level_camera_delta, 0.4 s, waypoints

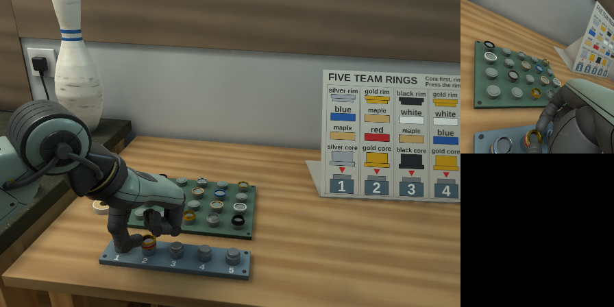R -119 377 448, 0 100 2, 73 -1 68, 9, tips 23 35 130, 24 73 131, 8 53 78, -13 50 69. Camera 414, 2 42 91, 100 -4 0

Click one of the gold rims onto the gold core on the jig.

R500502501500500500491t500503499i500496498m500500501r500500501
